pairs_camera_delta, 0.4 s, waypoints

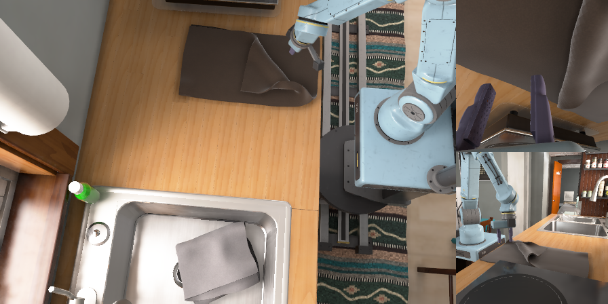R 202 -312 1193, -9 13 99, -71 68 -15, 41. Base. Camera 2057, 0 -27 -96

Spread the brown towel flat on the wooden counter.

position x=-119 y=+109 z=-32 rotation rx=+1.1 ry=+3.2 rz=+8.7 grip=+4 | base forward=+0 left=+0 turn_left=+0.0
